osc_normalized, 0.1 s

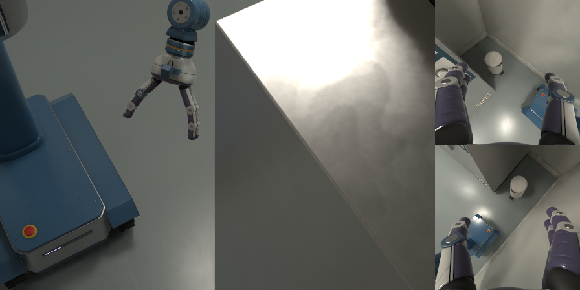R 572 -208 1293, 35 31 -89, 68 -73 1, 126, tips 0 -75 146, 12 74 147, -12 74 147. L 584 265 1143, 48 -57 -67, -77 -64 -1, 126, tips 0 75 145, 12 -74 147, -12 -74 147. Camera 1358 -45 2439, -44 26 -86, 50 87 0

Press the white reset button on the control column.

[0.000, 0.000, 0.000, 0.000, 0.000, 0.000, -1.00, 0.000, 0.000, 0.000, 0.000, 0.000, 0.000, 0.000, 0.000, 0.000, 0.048, 0.019, -0.060, 0.024, 0.049, 0.091, -1.00, 0.000, 0.000, 0.000, 0.000, 0.000, 0.000, 0.000, 0.000, 0.000]
